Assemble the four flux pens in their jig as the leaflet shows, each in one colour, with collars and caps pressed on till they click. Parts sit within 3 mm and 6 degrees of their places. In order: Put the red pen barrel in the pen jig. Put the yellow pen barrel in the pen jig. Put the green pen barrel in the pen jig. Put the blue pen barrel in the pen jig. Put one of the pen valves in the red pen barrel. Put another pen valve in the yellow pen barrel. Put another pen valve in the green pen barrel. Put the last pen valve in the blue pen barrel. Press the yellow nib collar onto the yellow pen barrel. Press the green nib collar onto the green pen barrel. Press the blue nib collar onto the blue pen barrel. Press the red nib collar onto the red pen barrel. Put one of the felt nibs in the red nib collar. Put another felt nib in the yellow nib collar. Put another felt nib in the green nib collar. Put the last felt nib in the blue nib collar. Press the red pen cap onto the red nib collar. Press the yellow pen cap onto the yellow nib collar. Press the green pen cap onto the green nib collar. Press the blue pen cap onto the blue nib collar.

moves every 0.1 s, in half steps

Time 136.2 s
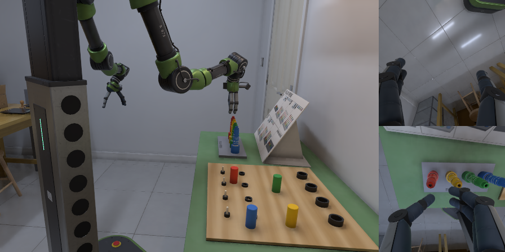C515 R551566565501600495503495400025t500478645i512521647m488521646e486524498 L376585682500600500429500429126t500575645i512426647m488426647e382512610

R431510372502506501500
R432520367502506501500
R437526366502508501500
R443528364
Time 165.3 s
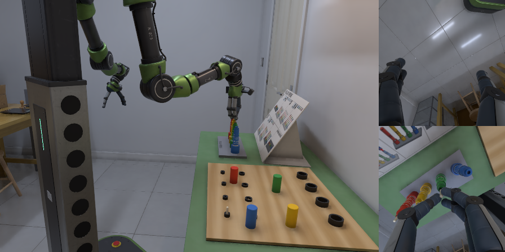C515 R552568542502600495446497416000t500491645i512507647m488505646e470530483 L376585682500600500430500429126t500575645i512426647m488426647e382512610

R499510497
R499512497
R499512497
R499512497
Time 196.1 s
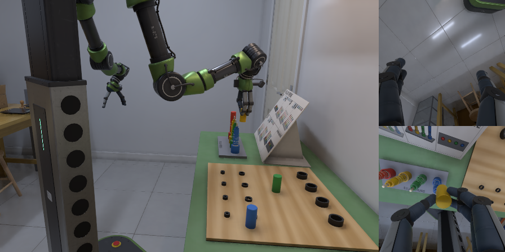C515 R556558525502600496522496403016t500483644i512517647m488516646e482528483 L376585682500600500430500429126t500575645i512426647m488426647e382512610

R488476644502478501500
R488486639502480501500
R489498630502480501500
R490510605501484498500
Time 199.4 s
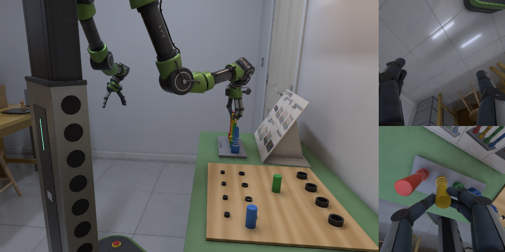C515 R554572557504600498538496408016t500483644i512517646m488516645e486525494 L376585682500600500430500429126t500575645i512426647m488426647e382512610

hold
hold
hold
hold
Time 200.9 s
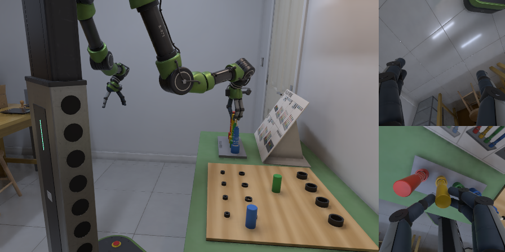C515 R554573557504600498538496408023t500480645i512520646m488519646e487525494 L376585682500600500430500429126t500575645i512426647m488426647e382512610

R499492497t500493501m500508501
R499480497
R501450491i500502500
R501426478500502500500
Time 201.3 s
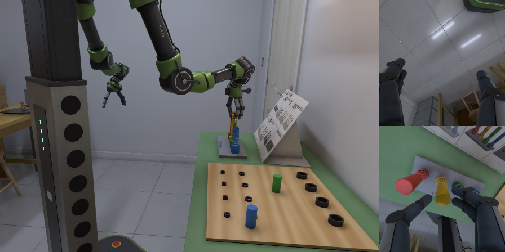C515 R554570557504600498538496408036t500473646i512527647m488526647e487525494 L376585682500600500430500429126t500575645i512426647m488426647e382512610

R508426442500508500500t500499500
R513446403499514502500
R517478376501518503500
R518504362501520503500
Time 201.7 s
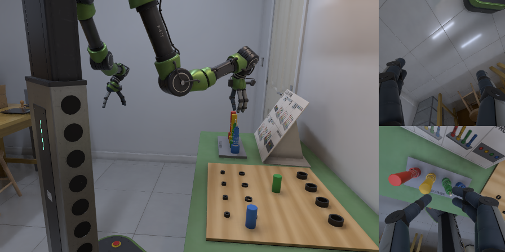C515 R556560545504600498532496405037t500472646i512527647m488526647e485526490 L376585682500600500429500429126t500575645i512426647m488426647e382512610

R520522359501520503500
R520530359502520501500
R520534359500518500500
R520534359500518500500
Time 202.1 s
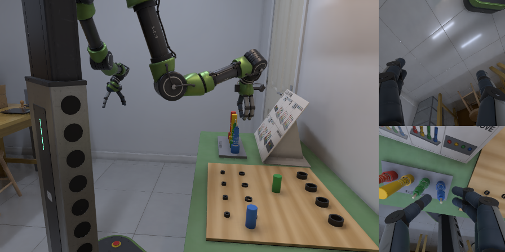C515 R559564522503600499522498402037t500472646i512527647m488526647e481528481 L376585682500600500430500429126t500575645i512426647m488426647e382512610

R518534358499520502500
R517534360499520502500
R517534360499520502500
R520534359500520500500
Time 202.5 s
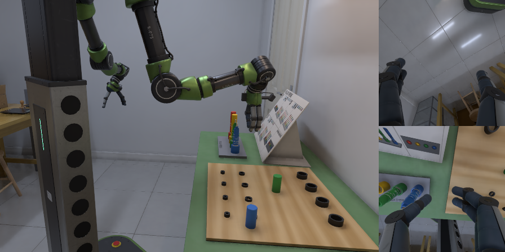C515 R562570500502600499511499401037t500472646i512527647m488526647e479529476 L376585682500600500430500429126t500575645i512426647m488426647e382512610

R520534359500520500500
R520536359500520500500
R519534361500518500500
R519534361502518501500
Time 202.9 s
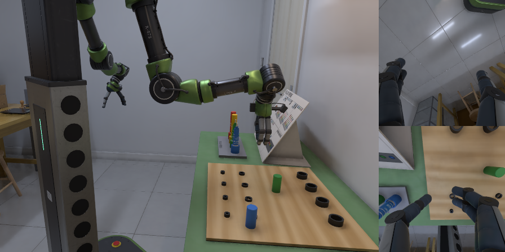C515 R566576477501600499499499400037t500472646i512527647m488526647e480529471 L376585682500600500430500429126t500575645i512426647m488426647e382512610

R517536360501520503500
R517536360499520502500
R518538367499518502500
R515538379500516500500
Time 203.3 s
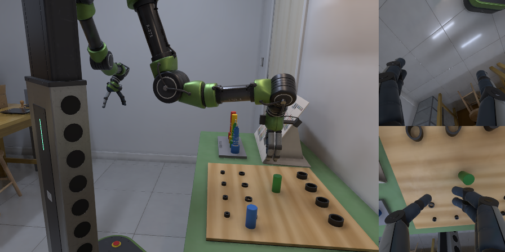C515 R569582455500600500489500401037t500472646i512527647m488526647e485527464 L376585682500600500430500429126t500575645i512426647m488426647e382512610

R511536407500512500500
R508530435498510499500
R502518464
R500510484
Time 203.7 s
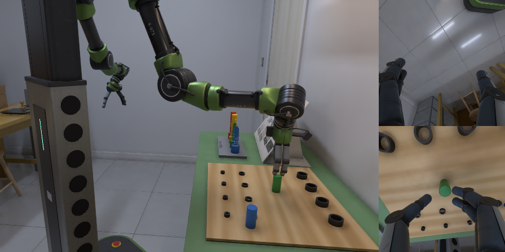C515 R571587442500600500483500402037t500472646i512527647m488526647e489525460 L376585682500600500430500429126t500575645i512426647m488426647e382512610

hold
R499500497500500500500
hold
hold
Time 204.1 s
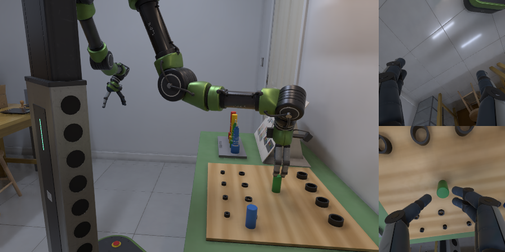C515 R571588441500600500482500402037t500472646i512527647m488526647e490525459 L376585682500600500429500429126t500575645i512426647m488426647e382512610

R498518499t500505500i500495500m500495500
R498538499
R498546499t500505500i500495500m500495500
R501542498t500505500i500495500m500495500
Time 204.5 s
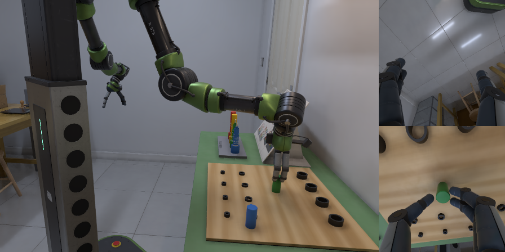C515 R571593441500600500482500402027t500477646i512522647m488522647e490524459 L376585682500600500430500429126t500575645i512426647m488426647e382512610

R499528497t500505500i500495500m500495500
R498514499t500505500i500495500m500495500
Rt500505500i500495500m500495500
Rt500501500i500499500m500499500
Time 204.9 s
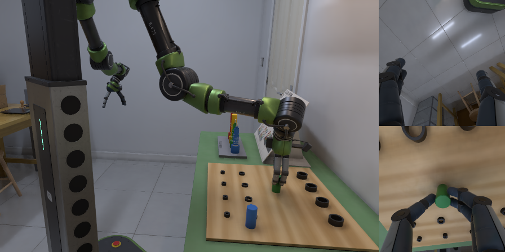C515 R571596441500600500482500402020t500481646i512518647m488518647e491524459 L376585682500600500429500429126t500575645i512426647m488426647e382512610

Rt500509496i500493497m500493497
Rt500518492i500487495m500486495
R498490499t500523488i500482492m500482492
R499468502t500521490i500483493
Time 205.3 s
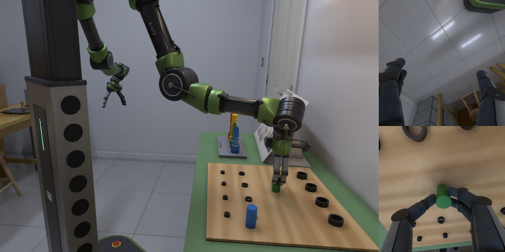C515 R571595441500600500482500402016t500484644i512517646m488518646e491524459 L376585682500600500430500429126t500575645i512426647m488426647e382512610

R496442519500502500500i500482493m500481493
R492418546500504500500m500481492
R485410577500508500500
R480416606500510500500
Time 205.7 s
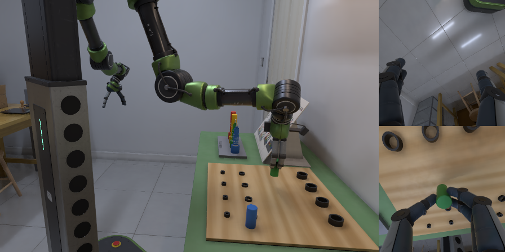C515 R570583449500600500480500402016t500484644i512517646m488518646e487526462 L376585682500600500430500429126t500575645i512426647m488426647e382512610

R476428625500512500500
R475442634498514499500
R473450637498514499500
R472454639500514500500
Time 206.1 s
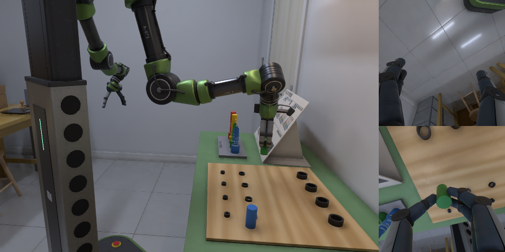C515 R566573471500600498472498404016t500484644i512517646m488517646e478529470 L376585682500600500430500429126t500575645i512426647m488426647e382512610

R472454639500514500500
R474456640500514500500
R474456640500514500500
R474456640500514500500
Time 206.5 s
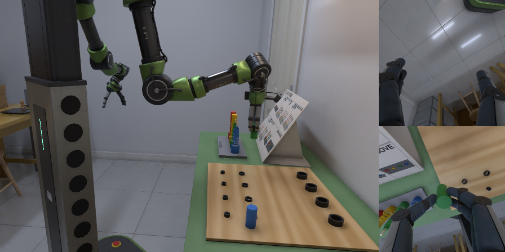C515 R562566494500600497465497406016t500484644i512517646m488517646e472530475 L376585682500600500430500429126t500575645i512426647m488426647e382512610

R474456640500514500500
R474456640500514500500
R474456640500514500500
R474458640500514500500
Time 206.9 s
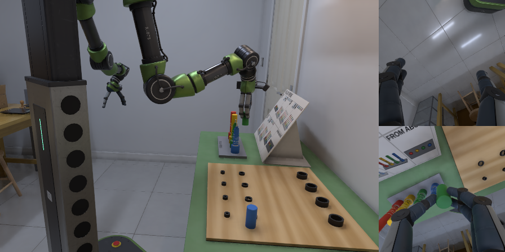C515 R558559517499600495457496410016t500484644i512517646m488517646e472530479 L376585682500600500430500429126t500575645i512426647m488426647e382512610

R474468635501514498500
R475480629501514498500
R479498608
R484514574502508501500
